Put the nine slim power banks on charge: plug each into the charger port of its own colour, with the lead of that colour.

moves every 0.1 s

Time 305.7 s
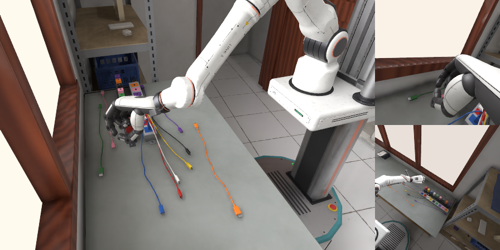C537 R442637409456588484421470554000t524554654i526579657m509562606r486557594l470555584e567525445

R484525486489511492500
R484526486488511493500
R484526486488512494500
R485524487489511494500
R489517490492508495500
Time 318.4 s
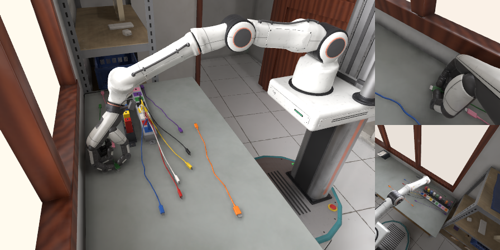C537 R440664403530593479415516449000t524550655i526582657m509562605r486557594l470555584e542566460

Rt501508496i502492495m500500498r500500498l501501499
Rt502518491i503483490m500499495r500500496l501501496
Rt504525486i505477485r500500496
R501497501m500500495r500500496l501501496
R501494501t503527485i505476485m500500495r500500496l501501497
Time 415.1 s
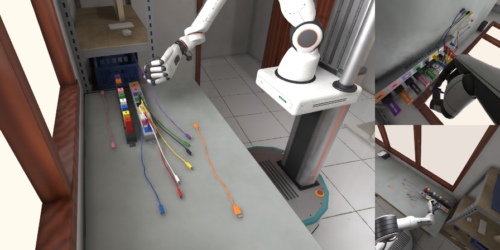C537 R451628510404527500509534407001t525550655i527580658m509564589r486561580l469560572e566511521

R486524508487496492500
R487520506489496493500
R489518505490496494500
R490515504492496495500
R491513504493495495500
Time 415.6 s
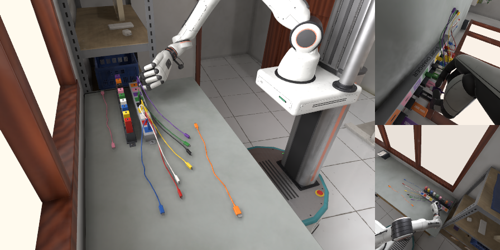C537 R445640512408538488519514403001t525550655i527580658m509564589r486561580l469560572e554526529

R493509503495496496500
R495507503496497497500
R496504501498498498500
R498503500499498499500
hold
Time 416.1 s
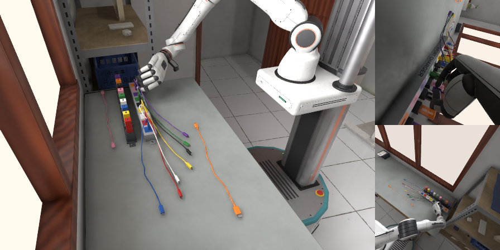C537 R441645513412542478526505404001t525550655i527580658m509564589r486561580l469560572e550533533

hold
hold
R501499500
hold
R502501501498499501500
R502504501497499502500
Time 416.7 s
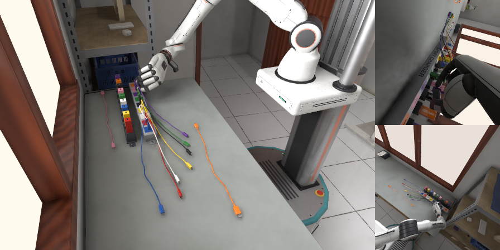C537 R441646513412541477527503404001t525550655i527580658m509564589r486561580l469560572e549534533

R502507502497499502500
R502508501497498503500t503514493i502486491
R502507501
R502506500
R501502499
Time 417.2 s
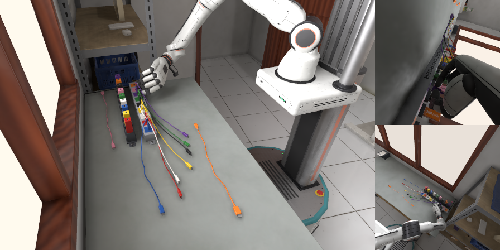C537 R441650514411538474529501404001t526549655i527580657m509564589r486561580l469560572e547540536

R501502499
R501502500
R501502500
hold
R501502499
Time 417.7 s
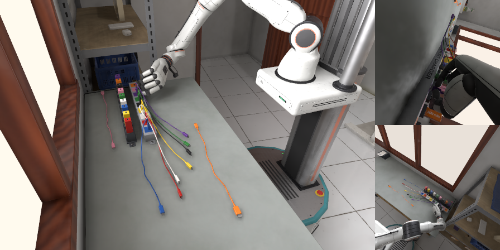C537 R441651514411538474529501404001t526549655i527580657m509564589r486561580l469560572e547541536

hold
hold
hold
Rt503521489i503480488m500500501l501499501
Rt504526485i504476484l501499500
R501501500t504528485i505475484
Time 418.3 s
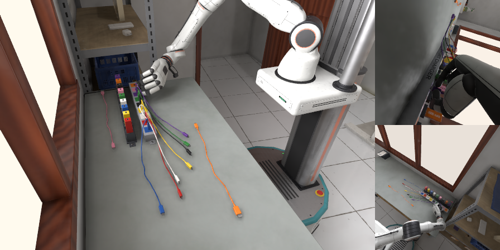C537 R441651514411538474529501404001t525549656i526580657m509564589r486561580l469559572e546541536

R501502499
R502503499
R502504499
R501504499
R501505498
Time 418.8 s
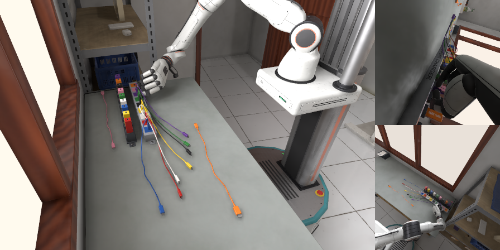C537 R441651514411537474529501404001t525549656i526580658m509564589r486561580l469559572e546541536

hold
hold
hold
R501504499
R501505499
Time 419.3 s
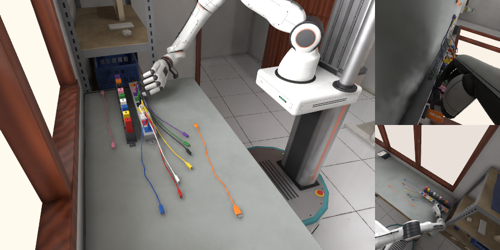C537 R442652514411538474529501404001t524549656i526580658m509564589r486561580l469559572e546542536

R501505499500501500500
R501504499500502500500
R501504499
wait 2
R501502499t503515493i503486493
R501501499t500499500i500499500
R501500499i500501500
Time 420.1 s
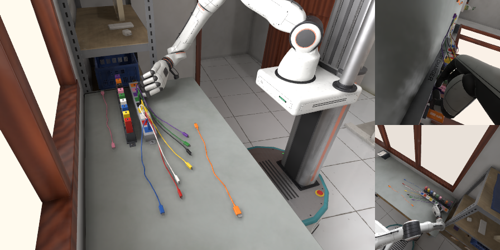C537 R442653514411538475527501404001t524549656i526579658m509564589r486561580l469559572e546541536

R501499500t500498500i499502500
R501497500t500497500i499503500
Rt500497500i499504500
R504497500t500498499i499507499m500498506r500500504l501498504
R506498501t500500499m500499508r500499506l500498505
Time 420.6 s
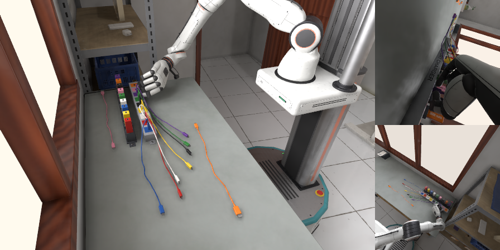C537 R442652514411538475527501404007t524546656i525585657m509563591r486561581l469558573e546541536

R504498501t500501499i500502499m499500508r500495507l501497505
Ri500499500m499500508r500498507l501499506
Rt500501499m500498506r500499507l501499505
Rm500499505l500500505
Rm500500503r500500503
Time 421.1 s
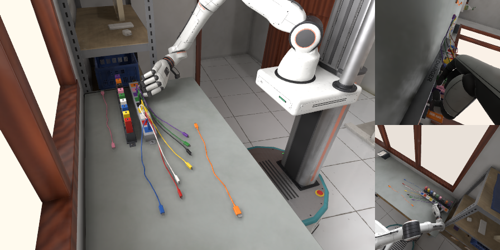C537 R443652514411538475527501404006t524547655i525587657m509561603r486557592l470555583e547540536

hold
R502498499l501500501
hold
hold
R501499500
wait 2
R505498501
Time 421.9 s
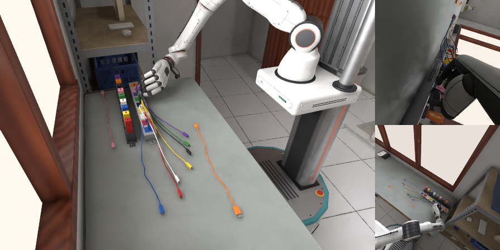C537 R443652514411538475527501404006t524547654i525587657m509561605r486558593l470555584e547540536

R510496502
R519486505
R527476506499501500500t501497500i500502499
R528465502498504498500t500496500i499503499
R524459494497507496500
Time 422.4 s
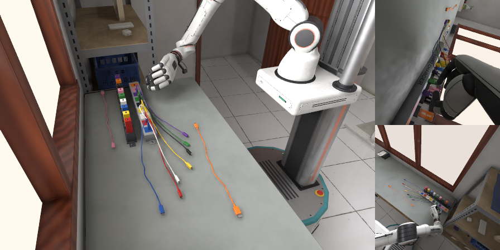C537 R453643516410538478524499403009t525544654i525589656m509562605r486558593l470555584e554529536

R517458486496511494500i500502500m500500501
R512463481495514493500
R508468479494515493500
R506471479494516493500
R504474478494516494500
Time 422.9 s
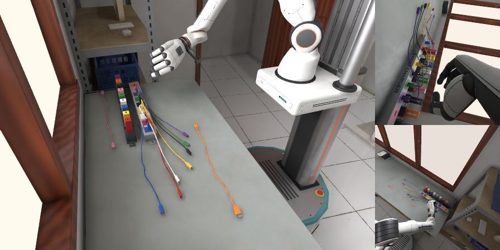C537 R459624508413549497497489401012t524543654i525591656m509562606r486558593l470555584e570509522

R502477477495516495500
R499482474495516495500
R497486470495516495500
R494491467495516495500
R492493465495516495500
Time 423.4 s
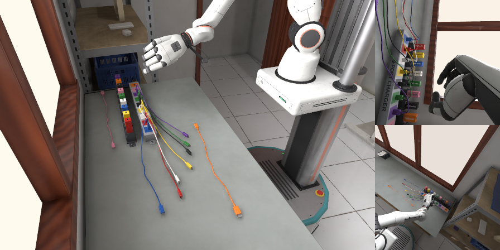C537 R458617496420558517468482407012t524543654i525591656m509562606r486558593l470555584e582500508

R492495466495515495500
R492495467495514495500
R492495469496512495500
R492495471496511495500
R492496473495511496500
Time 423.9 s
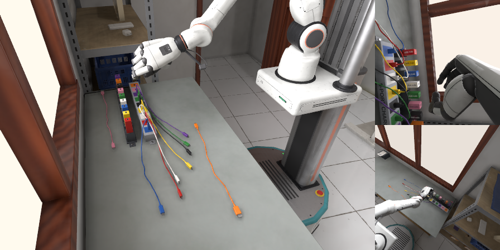C537 R454615479434568531442480421012t524543654i525591656m509562606r486558593l470555584e584499498

R493496474494510496500
R493496475494509496500
R493496476495508496500
R494497477494507496500
R494496478494507496500
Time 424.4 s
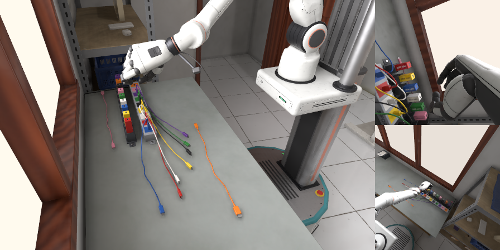C537 R451614464447578534426478437012t524543654i525591656m509562606r486558593l470555584e581501492

R494496479494507497500
R494498479494507497500
R492500481494507497500
R491502482495507497500
R490503483495508497500
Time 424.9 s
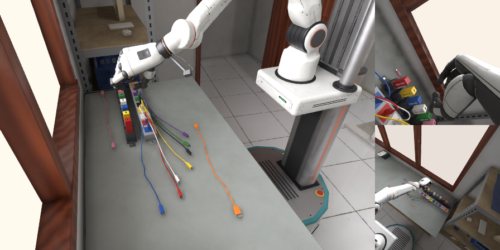C537 R447615453458585532416477450012t524543654i525591656m509562606r486558593l470555584e577505486

R490504483495509497500
R489506484495509497500
R487508485496509496500
R486509484496510495500
R485510483495511495500
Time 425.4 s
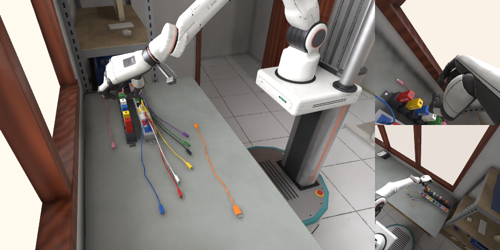C537 R440620444471590532407481468012t524543654i525591656m509562606r486558593l470555584e568512479

R484512482495511495500
R482514481494511494500
R480518480493511493500
R479525481493511492500
R483536488494510493500
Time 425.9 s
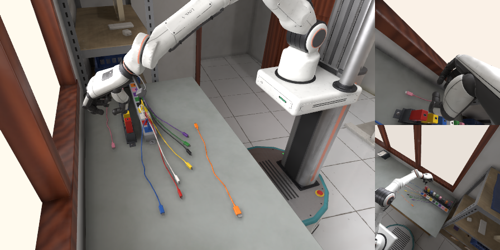C537 R431630433490596526401493490012t524543654i525591656m509562606r486558593l470555584e554530470

R488545497496508494500
R493548506498505496500
R496545511500502498500
R499533510
R500517506
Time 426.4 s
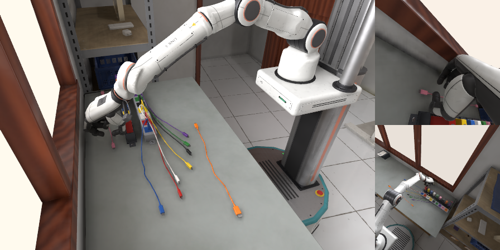C537 R428653434501597524400501498012t524543654i525591656m509562606r486558594l470555584e545548467

R501505503
hold
R500499501
hold
R502500500t500501500
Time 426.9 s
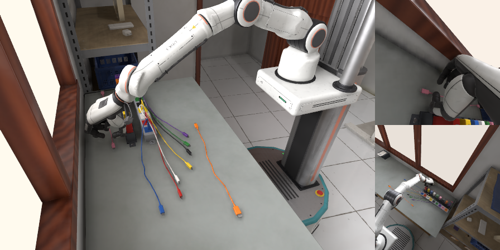C537 R427656435500597524400500498012t524543654i525591656m509562606r486558593l470555584e545548467

R506506496500501500500i500499500
R510512491
R509516492500501500500
R505515497500502501500
R502509500
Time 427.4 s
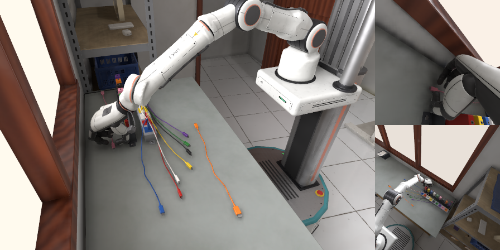C537 R430662432500597524400500501011t524544654i525590656m509562606r486558593l470555584e545551465

hold
hold
hold
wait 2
R501499502
R500499502
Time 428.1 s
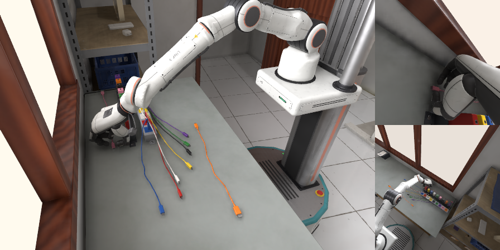C537 R431663432500597524400500501011t524544654i525590656m509562606r486558593l470555584e545551465

R500499502
hold
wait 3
R501500501
R501501501
R501502501
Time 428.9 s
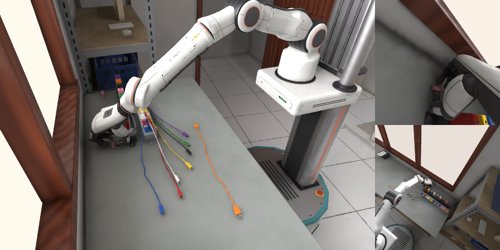C537 R430664432500597524400500501011t524544654i525590656m509562606r486558593l470555584e545552465

hold
R500501501
hold
R501502501
R501499501
Ri499500501
hold
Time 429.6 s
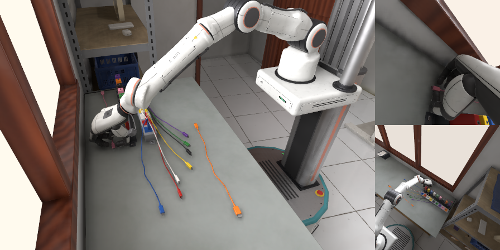C537 R430664432500597524400500501010t524544654i525590656m509561606r486558593l470555584e545552465

hold
Ri500500501
hold
R501500501
R501501501
R501502501t500504500i500495500
hold
Rt500504500i500495500
Rt500503500i500495500
hold
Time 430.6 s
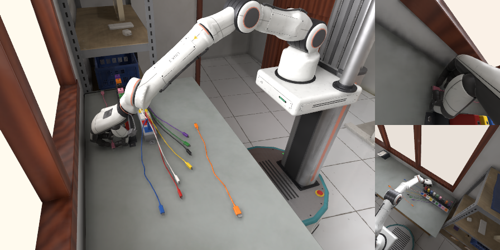C537 R430664432500597524400499501003t524549654i525584656m509561606r486558593l470555584e545552465

Rt500503500i500496500
Rt500503500i500496501
Rt500499500i500501501
Rt500502499i500498499m500500499r500500499l500500499
Rt501506497i501494497m500500495r500500496l500500496
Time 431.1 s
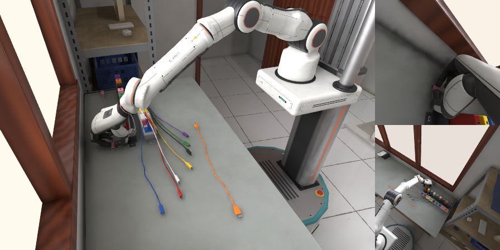C537 R430664432500597524400499501000t524550654i526581656m509561605r486558593l470555584e545552465

Rt501507497l501500496
Ri501494498m500500495r500500496l501501496
R502499501t500507497i501493497m500500495r500500496l501501496
R502495501i501492497r500500496
R501491501t501508497i502491496m500500496r500501496l500501497
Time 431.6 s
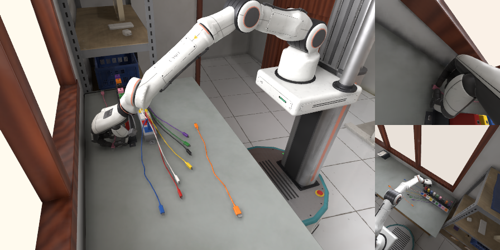C537 R431664432500597524400500501000t525552654i526580656m509562597r486557586l470557578e545552465

R500487501t500506498i501493497m500500496r500501496l500501497
R501484501t500504499i501496498m500500496r499501496l500501497
R501481501m500501496r499501497l500501497
R501483500m500501497r499501497l500501498
R500490501i501495498m500502498r500502498l500501499
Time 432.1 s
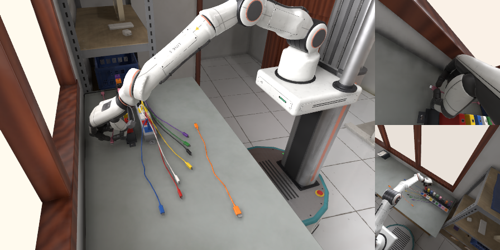C537 R430656432500597524400499501000t524552654i526580656m509563591r486559581l469558573e547547465

hold
hold
hold
R501496500
R501493500
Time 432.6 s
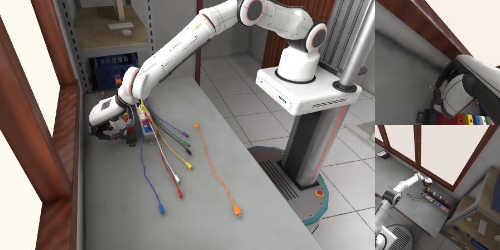C537 R430655432500597524400500501000t524552655i526579657m509564590r486560580l469559573e547547465

R501489500
R501486499
R500481499500499501500
R500477500
R500472502499500501500
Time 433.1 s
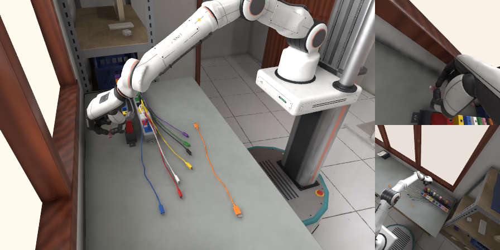C537 R430647431499597524400499500000t524552655i526579657m509564590r486560580l469559573e548543466

R499468504499500501500
R497465508499500502500
R496462512500500502500
R495461516500500502500
R493460519499500503500
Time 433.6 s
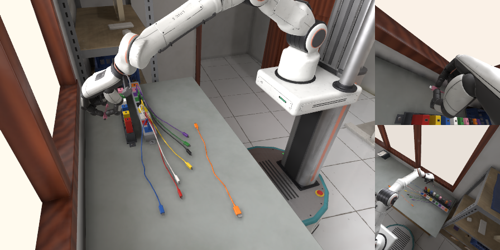C537 R428628436495597523400495500000t524552655i526579657m509564590r486560580l469559573e552533470

R492460523499501503500
R491461528499501503500
R490463531499501503500
R490463534499501504500
R490465535500501504500
